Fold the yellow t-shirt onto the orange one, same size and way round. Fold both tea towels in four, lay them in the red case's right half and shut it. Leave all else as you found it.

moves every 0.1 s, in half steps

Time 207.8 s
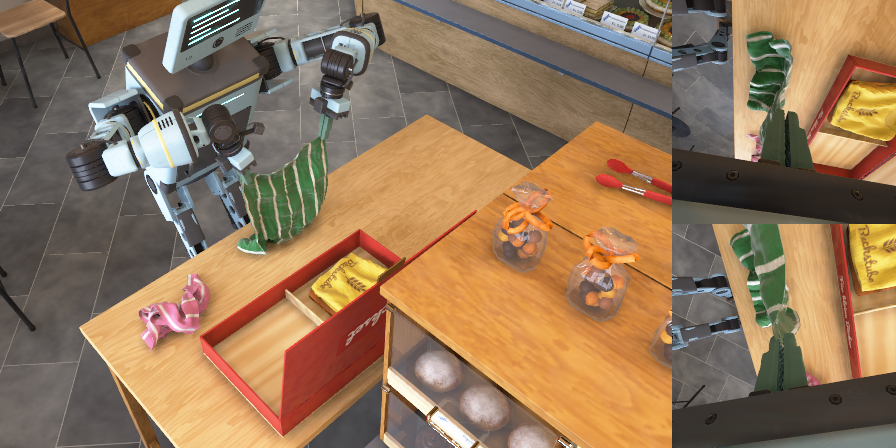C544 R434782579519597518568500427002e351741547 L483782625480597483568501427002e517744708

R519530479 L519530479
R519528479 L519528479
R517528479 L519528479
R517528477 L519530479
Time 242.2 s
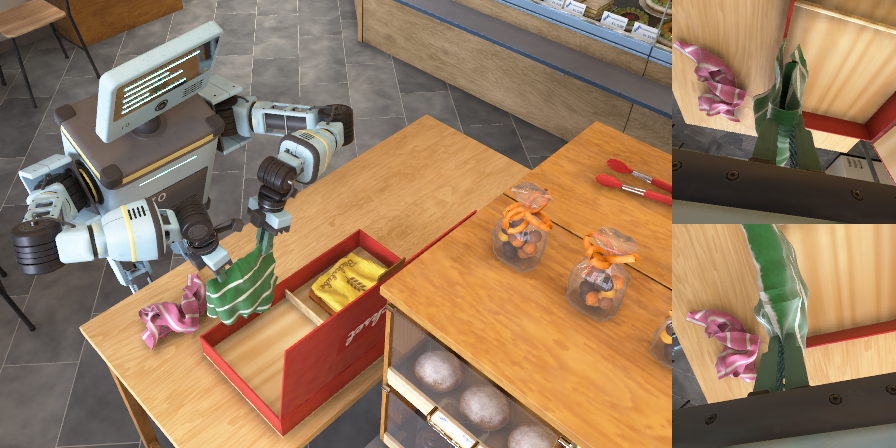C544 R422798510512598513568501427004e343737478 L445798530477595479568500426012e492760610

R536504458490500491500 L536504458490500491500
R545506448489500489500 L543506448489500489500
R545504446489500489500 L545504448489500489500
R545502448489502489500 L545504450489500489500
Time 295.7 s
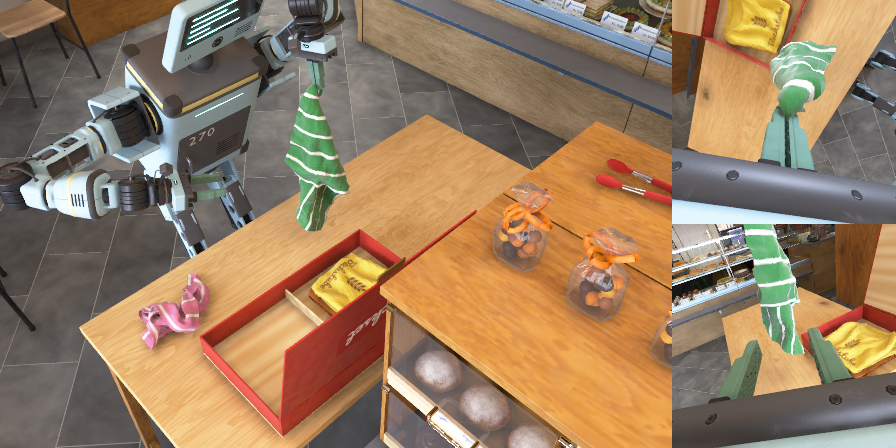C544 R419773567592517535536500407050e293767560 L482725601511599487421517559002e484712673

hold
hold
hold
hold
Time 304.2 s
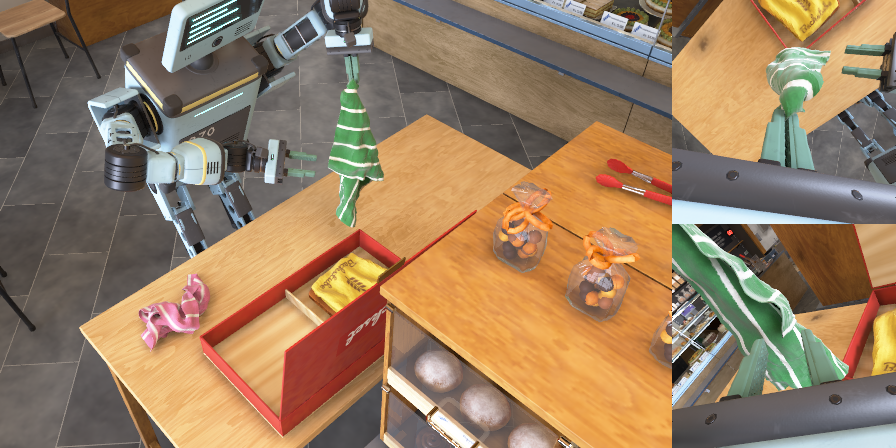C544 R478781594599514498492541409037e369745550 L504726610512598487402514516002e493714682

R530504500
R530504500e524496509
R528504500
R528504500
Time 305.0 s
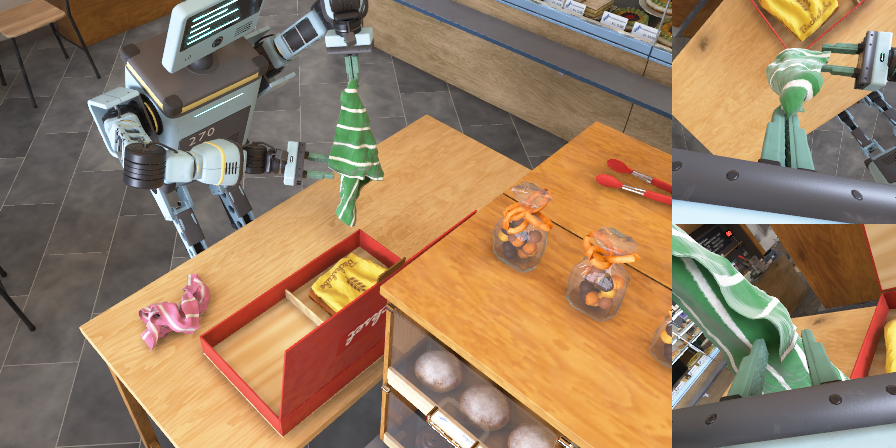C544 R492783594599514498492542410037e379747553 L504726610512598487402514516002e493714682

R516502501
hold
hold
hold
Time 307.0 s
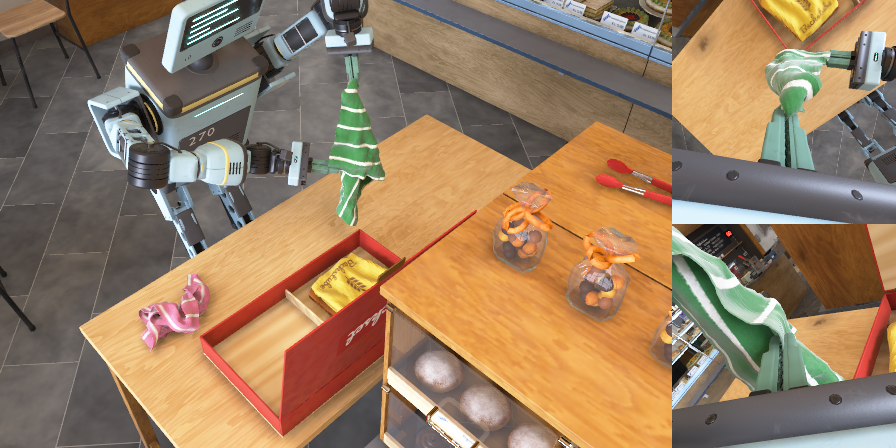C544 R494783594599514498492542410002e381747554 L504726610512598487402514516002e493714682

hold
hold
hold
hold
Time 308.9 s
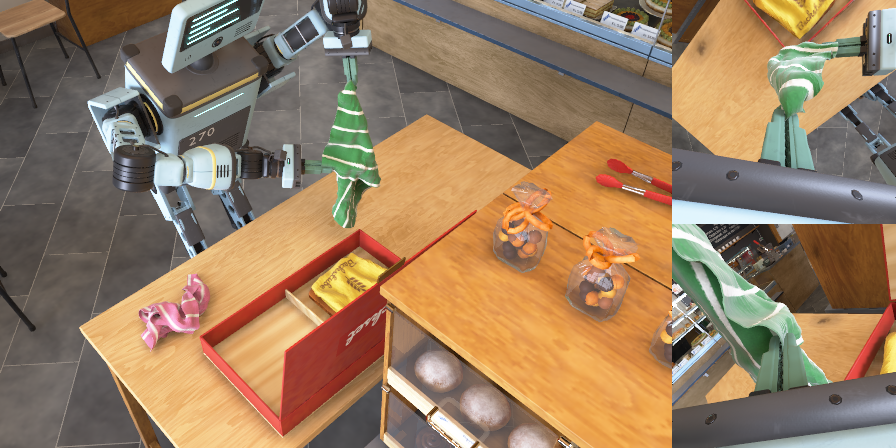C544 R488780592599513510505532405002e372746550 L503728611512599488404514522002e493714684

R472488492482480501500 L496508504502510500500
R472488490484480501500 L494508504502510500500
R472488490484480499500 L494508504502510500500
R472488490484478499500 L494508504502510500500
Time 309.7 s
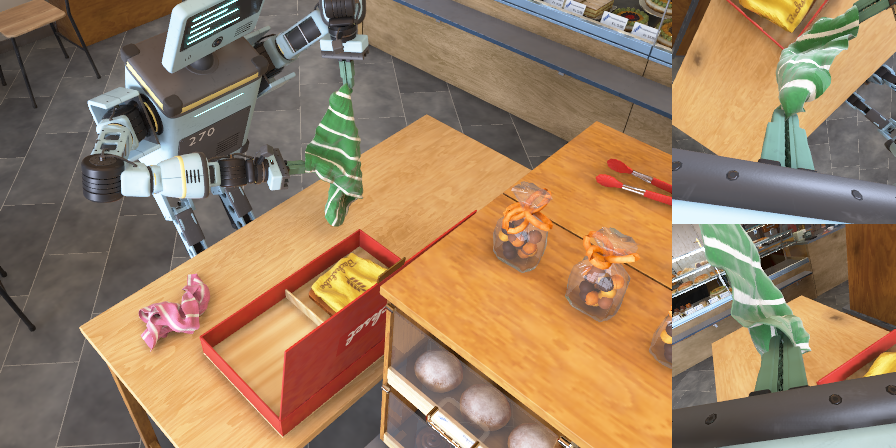C544 R476775588592518535534507406002e354749545 L500731612510599489408513537002e496716686

R472488490484480501500 L494508504502510500500
R472486490488484505500 L492508506502510500500
R472484490491486510500 L492510508504512500500
R472482492491488512500 L492510508504512500500
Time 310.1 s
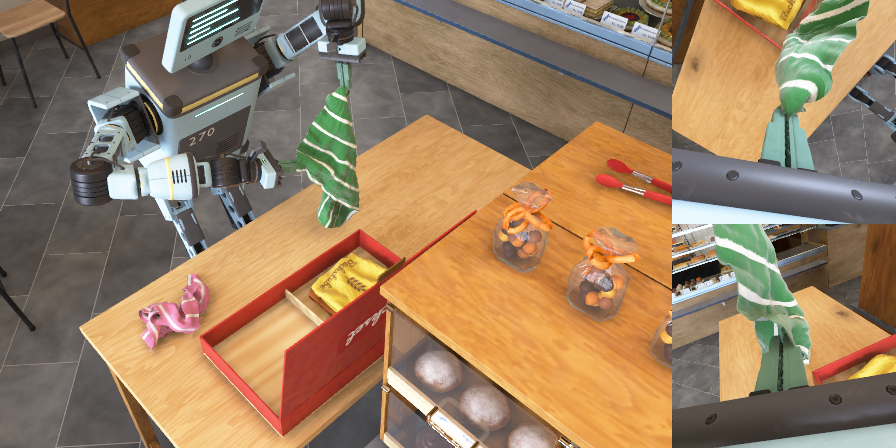C544 R470772586586525544545499411002e348750544 L499733613509599490412513545002e497717687

R472484492491488512500 L492510506502510502500
R472482492491488512500 L490510507502510502500
R474482493493488514500 L490510507502510502500
R474482493493488514500 L490508507504510500500
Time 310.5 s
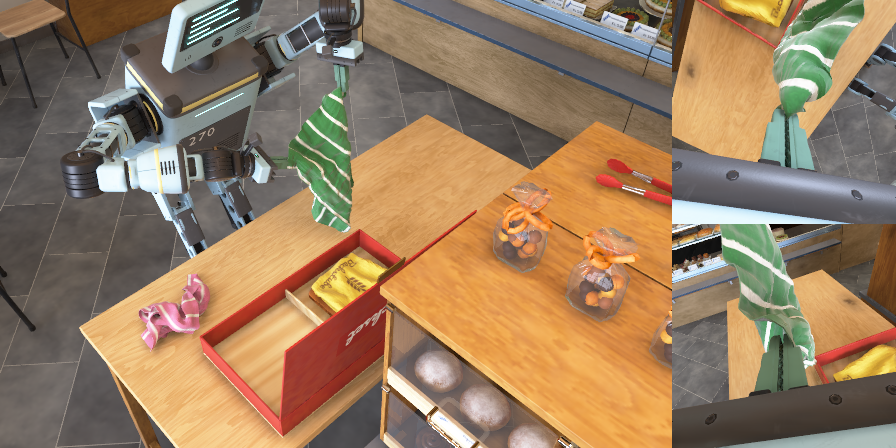C544 R464769584579536549553498415002e344745546 L497735615507599491415511552002e499718688

R472484492491488512500 L490508505504510500500
R470482490491488512500 L490510505502512500500
R472482490493488512500 L490510507502512502500
R474482493493488512500 L492510508502510502500
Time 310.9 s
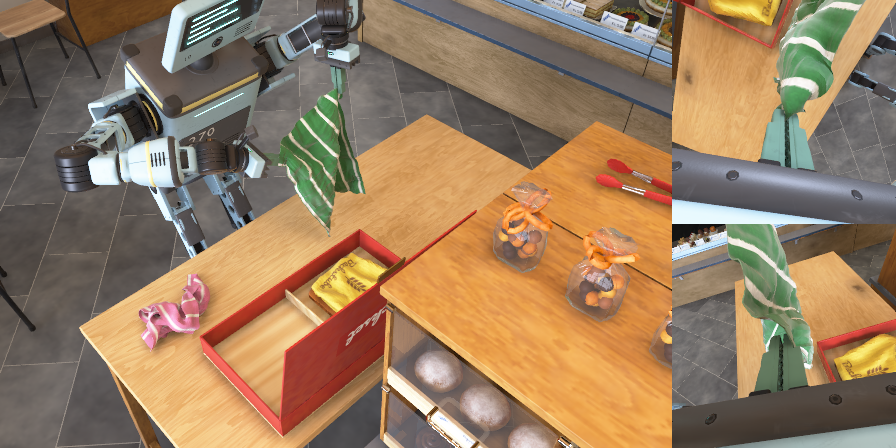C544 R458765582571545553560499420002e342742547 L494737616506600493420509559002e500719689

R472484492491488514500 L492510508504510502500
R472482492491488514500 L490510505504510500500
R474482493491488514500 L490510505502510500500
R476484495487492515500 L492510508502510502500
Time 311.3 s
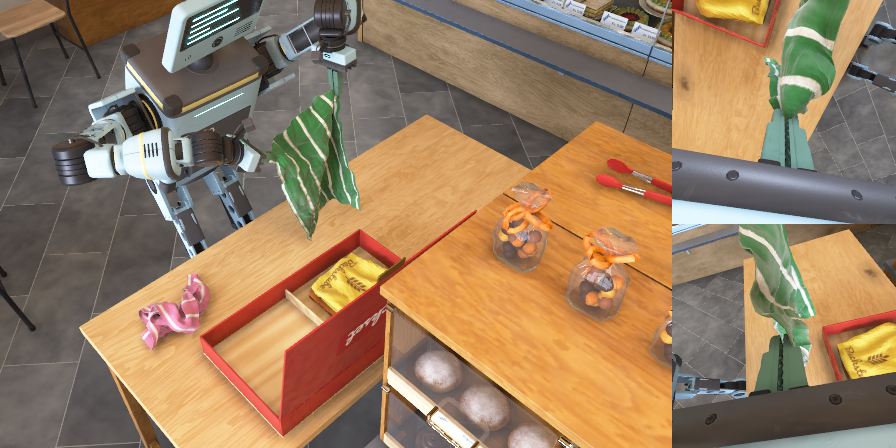C544 R452761580561556556567500426002e342738548 L492740617505600495424508565002e501720689

R480484495483498517500 L492510508502510502500
R480484495483500519500 L492510508502510502500
R480484495483500521500 L492510506502510502500
R480484497481500521500 L492512506502510502500
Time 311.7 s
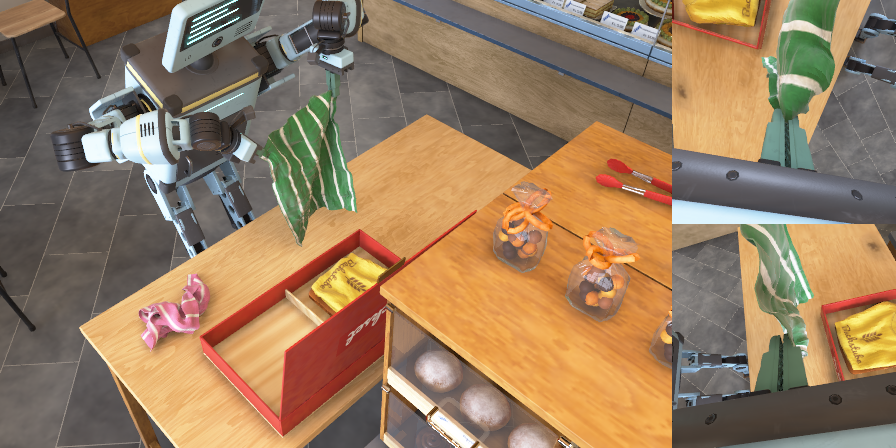C544 R448758579552570549568500427002e343730552 L491742619503600496429505570002e502721690

R482484497481500521500 L492512506502508502500
R482484497481500521500e515474515 L492512506502508502500
R482484497483500519500e520484509 L492510506502510500500
R480484495483500519500e520488507 L492510506502510500500
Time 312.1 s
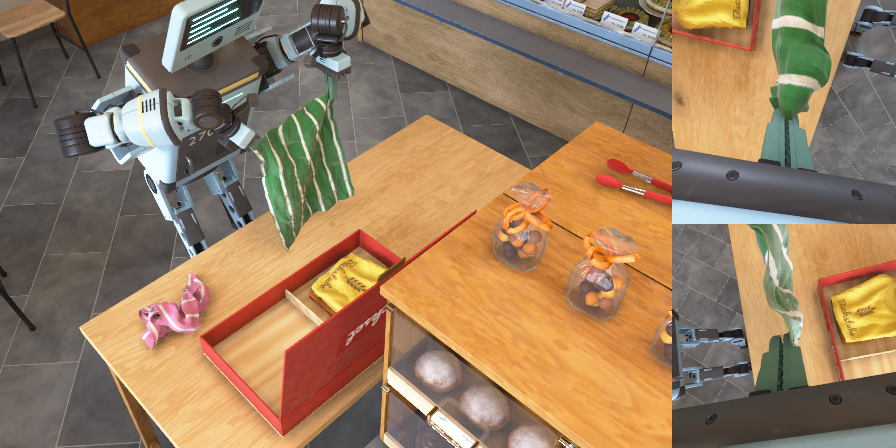C544 R444754578541583538568500427002e346724555 L489745620502600497434504575002e503722691

R480484495481500521500e524488509 L492512506504510502500
R480482495481500521500e526488509 L492512506502508502500e502502504
R482482497483500521500e526490509 L492512508502508502500
R480482497483498519500e526488509 L492510508502510502500
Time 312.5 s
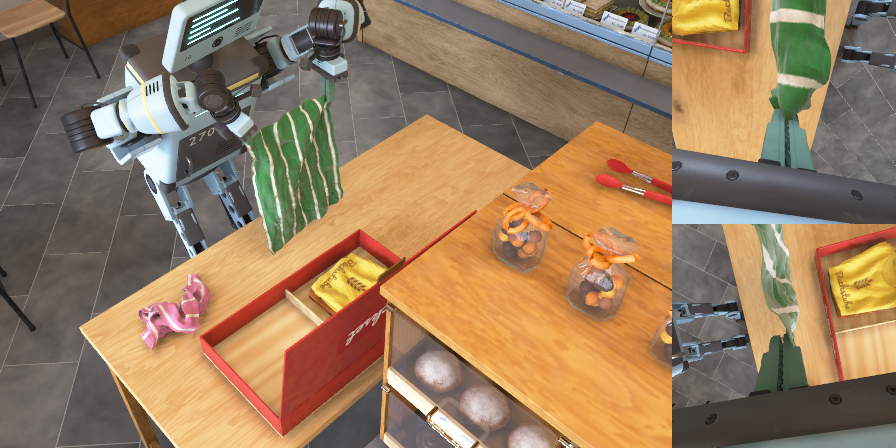C544 R440751577527593525568500426002e351722557 L487747621501600499439502579002e504723692

R480484495483498519500e521484513 L494510506502510502500
R488488497489500511500 L496506502
R496496500496500504500
hold
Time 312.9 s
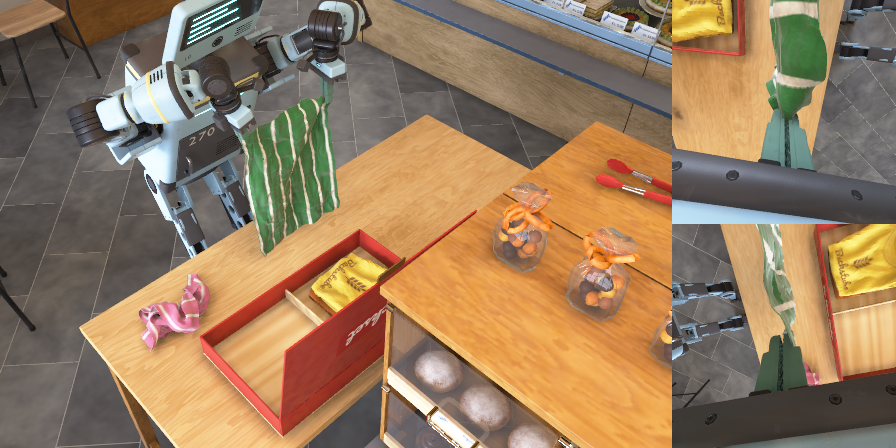C544 R437748577519597517568500427002e353719559 L486749622500600500443500582002e504724692

hold
hold
hold
hold
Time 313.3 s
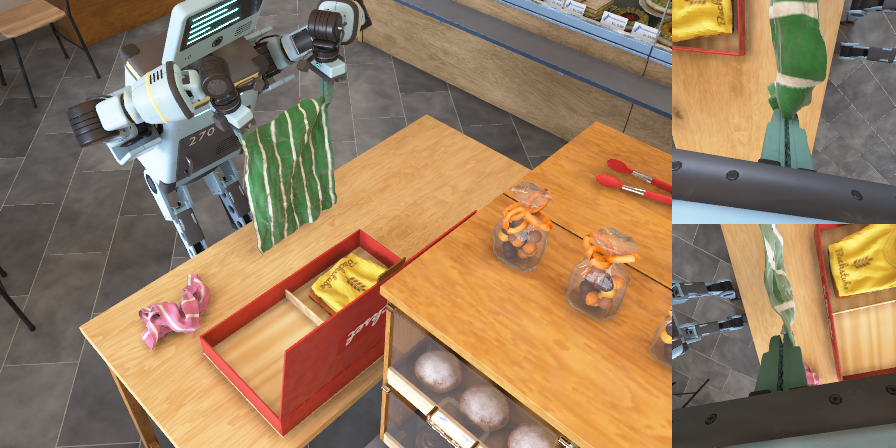C544 R437748577519597517568500427002e353719559 L486749622500600500443500582002e504724692

hold
hold
hold
hold
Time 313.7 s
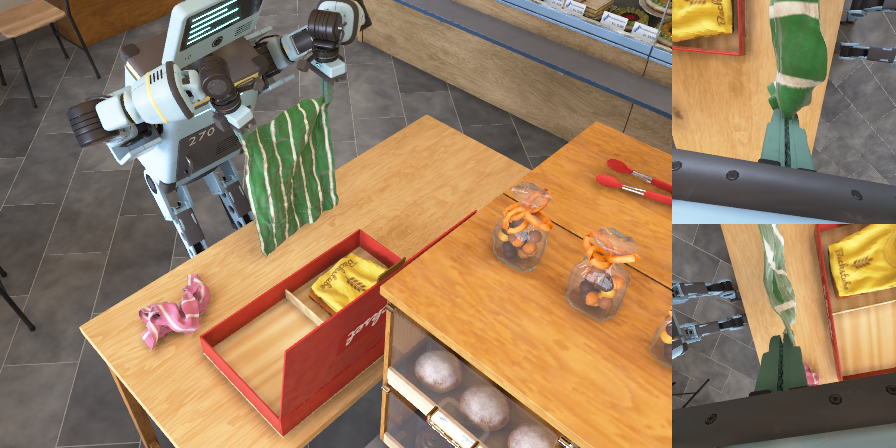C544 R437748577519597517568500427002e353719559 L486749622500600500443500582002e504724692

hold
hold
hold
hold
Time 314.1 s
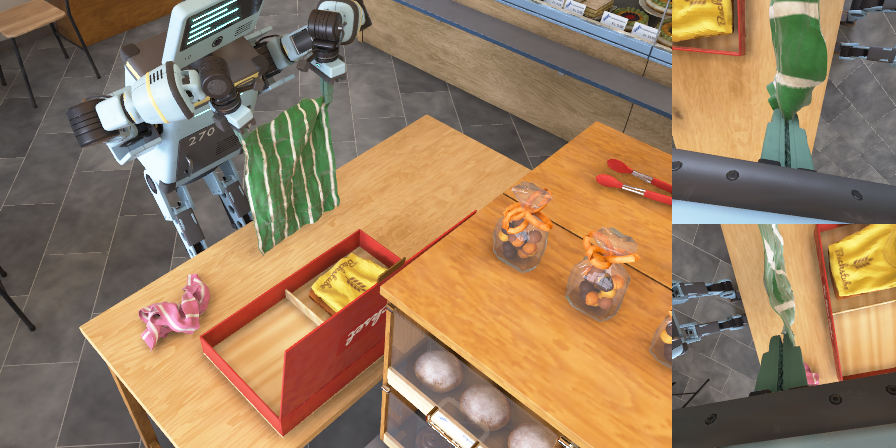C544 R437748577519597517568500427002e353719559 L486749622500600500443500582002e504724692

hold
hold
hold
hold
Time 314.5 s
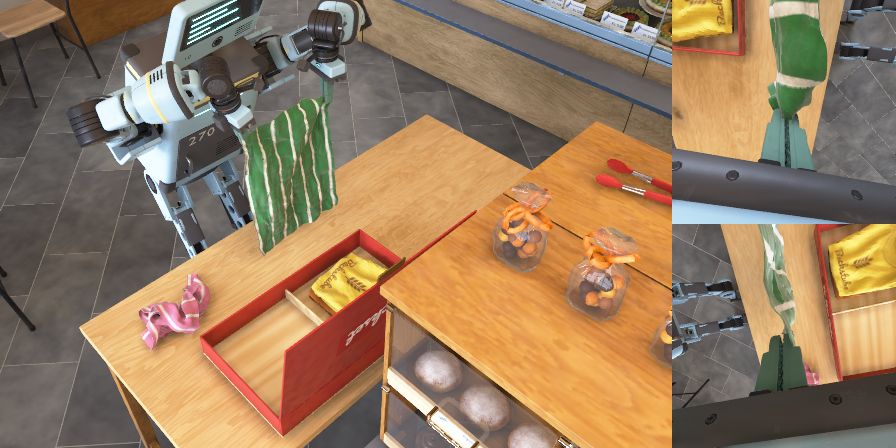C544 R437748577519597517568500427002e353719559 L486749622500600500443500582002e504724692

hold
hold
hold
R509502488 L508504492500502500500
R517504479 L517508483502504500500
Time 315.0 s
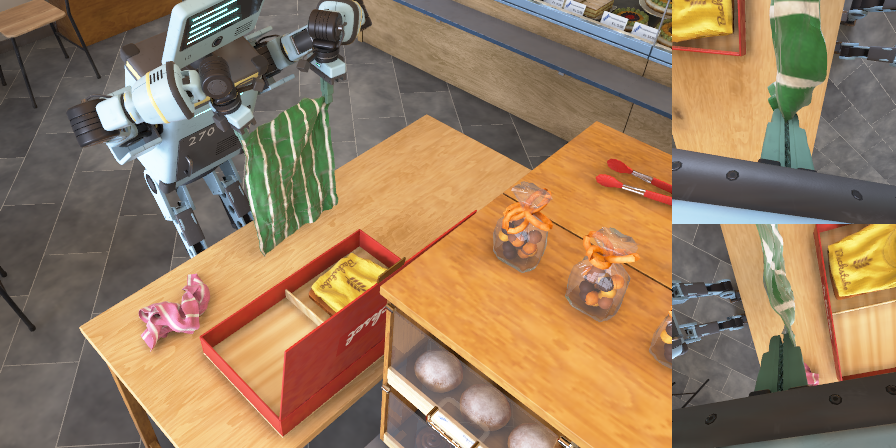C544 R437748576519597517568500427002e354719559 L487749622500600499443501582002e504724692

R519504475 L521512477502506500500
R519504475 L521512477500506498500
R517502475 L521510479498504498500
R517502477 L521510479500504500500
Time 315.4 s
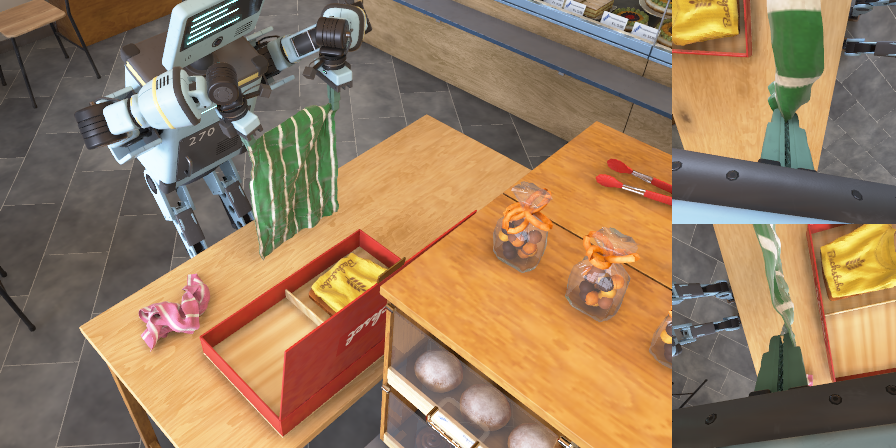C544 R442749570519597518568500427002e358721559 L491751617501600500446500584002e504726688

R517504479 L519510481500506500500
R517506479 L517512481
R513508483 L515512485500502500500
R511508487 L513510489
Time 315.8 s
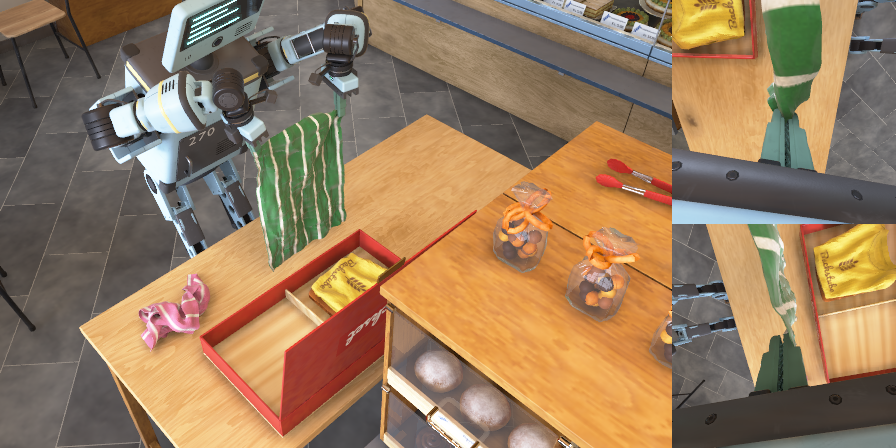C544 R445750566519597518568500427002e362722559 L495754613500600500448500586002e504728685

R509510488 L511510491
R509510490 L509512490
R506512492 L506512492
R506512494 L506512494
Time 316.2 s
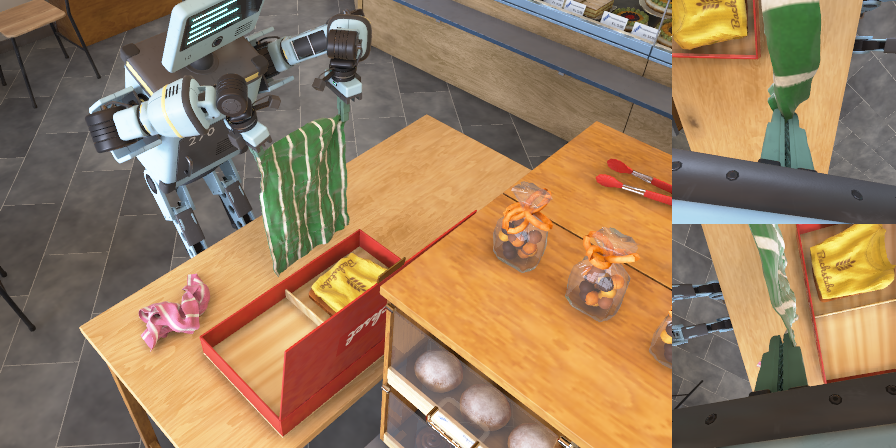C544 R447753564519597518568500427002e363723558 L497756611500600500449500586002e504729683

R502512496 L502512496
R500512500 L500512500
R498514502 L498512502
R496514504 L498514504
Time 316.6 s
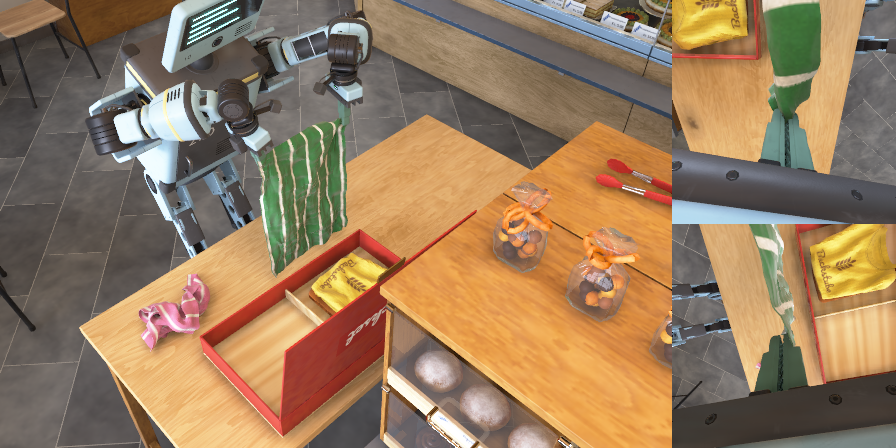C544 R447755564519597518568500427002e363725557 L497758611500600500449500586002e505730683

R496514504 L496514506
R494514508e490500497 L494514508
R491514510e488496499 L491514510e505500512
R489512511 L489514511e505500514
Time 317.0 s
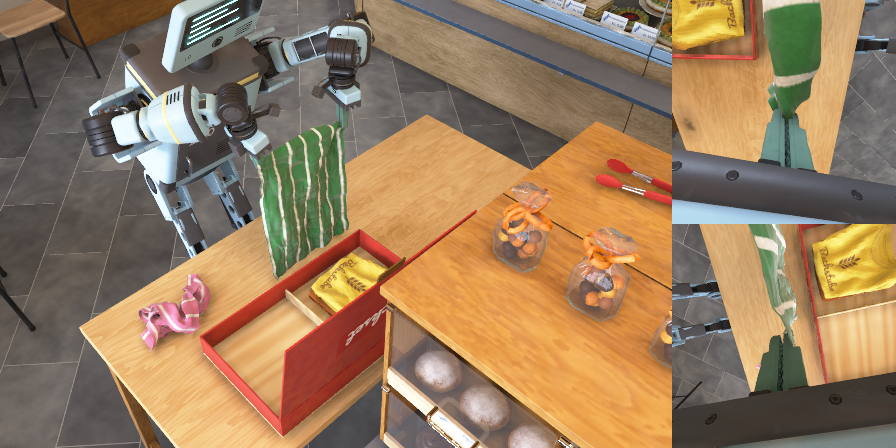C544 R446759565519597517568500427002e361725556 L496762612500600500449500586002e507731685

R487514513 L487514513e505500514
R485516513 L487516515e507504514
R487516515 L485516515
R485518517 L485518517
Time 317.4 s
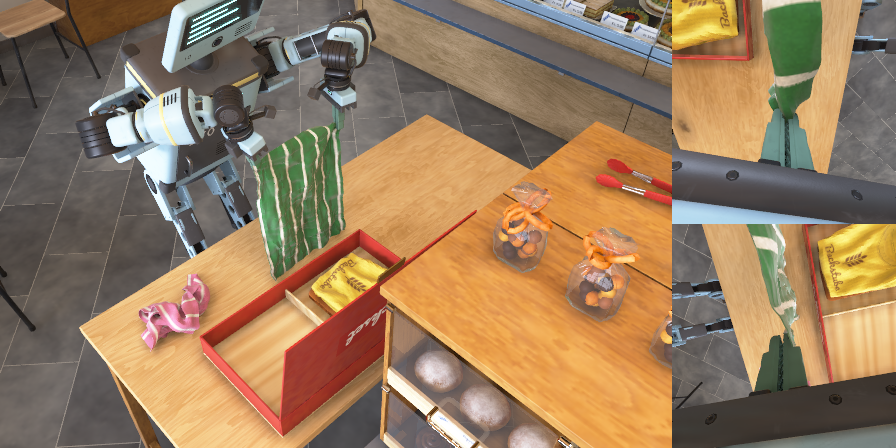C544 R443762568519597517568500427002e357725555 L493765615501600500449500586002e508732689

R483524519502500502500 L483522519502504502500
R481526519504500502500 L481526521502506504500
R481528521504500504500 L481528521504506504500
R481530523504500504500 L481530523504506504500
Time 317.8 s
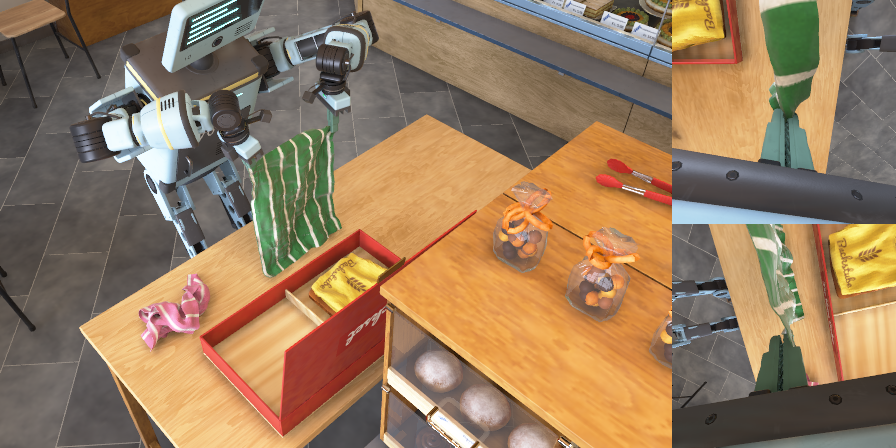C544 R439767573518597519568502427002e354727554 L489771619499600502451498587002e510735692

R481530523 L481530523504506504500
R479530523504498502500 L479530523502506504500
R479530523504498502500 L479530523502506502500
R479532521504498504500 L479530523504506502500
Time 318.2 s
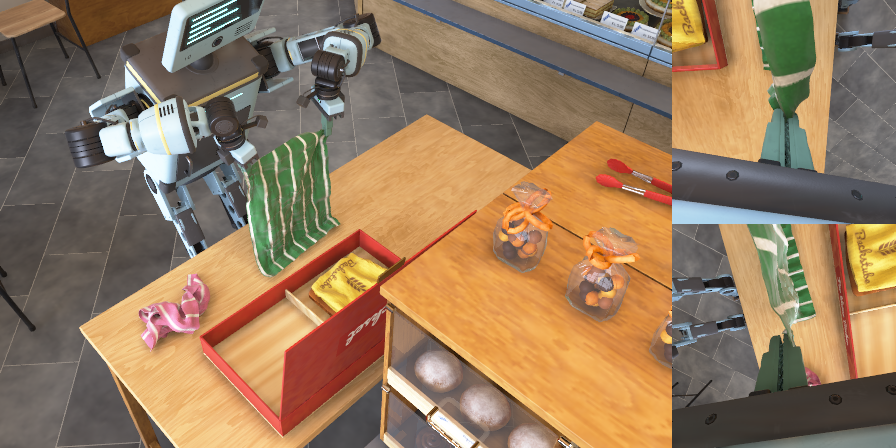C544 R435774578516596521568505427002e351730552 L485777624496600504456495589002e512738695

R479530521504500504500 L481530521504504504500
R481530523504500502500e486504497 L481530521504504504500
R481530523504500502500 L479530523502506504500
R479530523504498504500 L479530525502506504500
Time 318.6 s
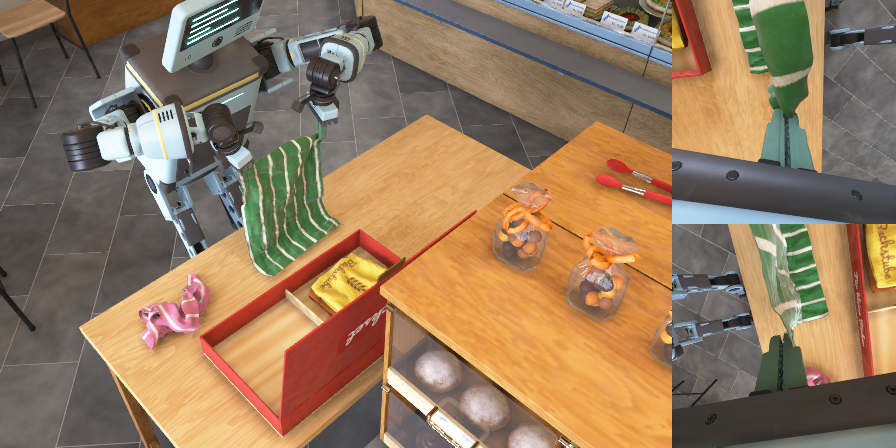C544 R430781582514596524568508427002e348731551 L480784629494600506459492591002e514741697

R479532523504498504500 L479530523504506504500
R481530523 L481530521504506504500e503504510
R479530521504500502500 L481530523504506504500e503506510
R479530523 L479530525502506502500
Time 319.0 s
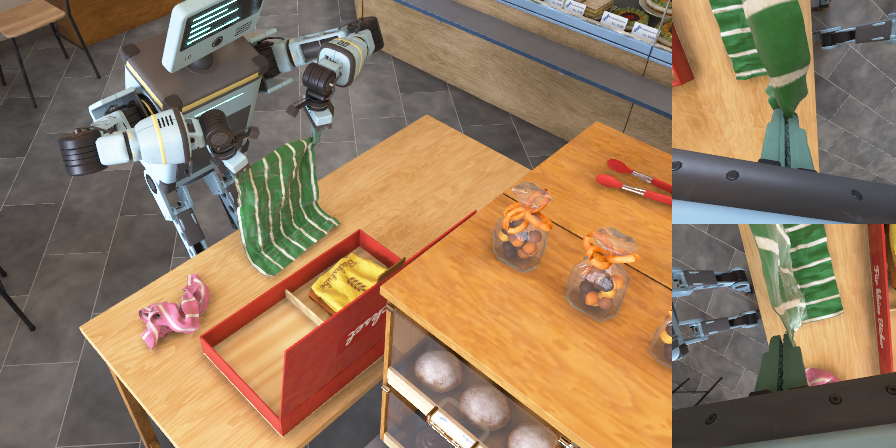C544 R426787587511596526569511428002e346734550 L476791634492599509463489592002e515743699

R479532523504500504500 L479532523502506502500
R481530521504498504500 L479528521504506504500
R481530521 L481530523504506504500
R479530523504500502500e494502500 L481530523502506504500
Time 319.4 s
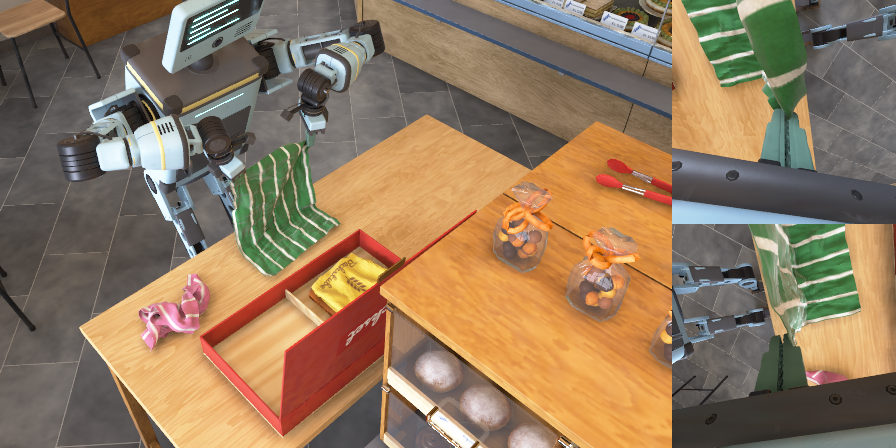C544 R421794592509596528569515429002e345737549 L472797639490599511468486594002e516746700

R479530523504500502500e494506498 L479530523502506504500
R479530523504500504500e496510496 L479530523504506504500
R479532521 L479530523504506504500
R481530521504498502500 L481530523504506504500
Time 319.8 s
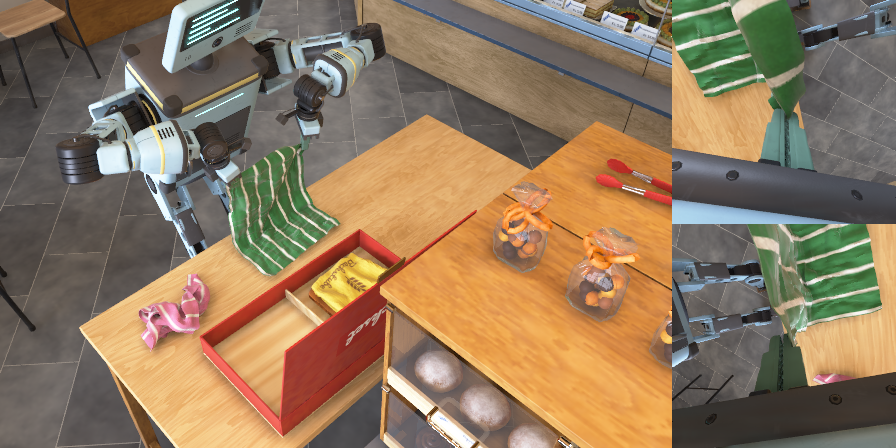C544 R417801597507595530568518429002e344738548 L467804644487598513472483595002e517750701

R481528523504498502500 L481530523502506502500
R481528521504500504500 L481528521502504502500
R487518513502500502500 L487518513502502502500
hold
